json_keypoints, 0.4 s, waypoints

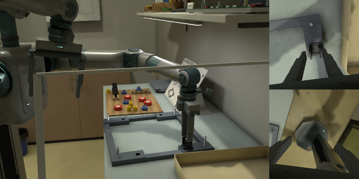R 334 -226 355, -21 0 -98, -85 -50 18, 128. L 758 65 78, 0 0 -100, 36 -93 0, 45. Base. Camera 710 -953 594, -16 94 -29, 99 16 -3
{"right": {"points": [359.1, -226.2, 472.8, 396.9, -188.9, 342.2, 271.8, -263.4, 368.5]}, "left": {"points": [758.0, 65.1, 198.4, 769.5, 34.7, 78.4, 746.2, 95.6, 78.4]}, "base": [0.0, 0.0, 0.000]}

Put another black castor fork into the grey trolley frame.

{"right": {"points": [358.5, -225.8, 472.9, 396.4, -188.6, 342.3, 271.3, -263.1, 368.6]}, "left": {"points": [706.3, 141.2, 247.6, 717.7, 110.8, 127.5, 694.9, 172.0, 127.6]}, "base": [-0.1, 0.0, 0.000]}
